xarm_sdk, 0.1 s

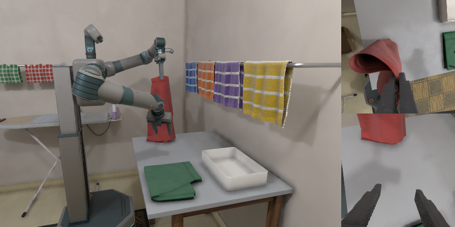R 449 -375 992, 26 56 -79, 90 -45 -2, 69. L 525 -5 1276, -1 -22 -98, -1 -98 22, 6. Base. Camera 199 -1506 1392, 25 94 -24, 97 -25 0
right.set_servo_cartesian([448.8, -374.7, 992.1, -178.7, -37.8, 62.7])
right.set_gripper_position(457)
left.set_servo_cartesian([525.4, -5.5, 1275.7, 167.3, 0.6, -0.4])
left.set_gripper_position(40)
base.move(0.0, 0.0, 0.0)

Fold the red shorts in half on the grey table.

right.set_servo_cartesian([449.5, -376.0, 996.0, -179.5, -40.4, 66.5])
left.set_servo_cartesian([525.9, -6.8, 1306.4, 170.2, 0.6, -0.4])
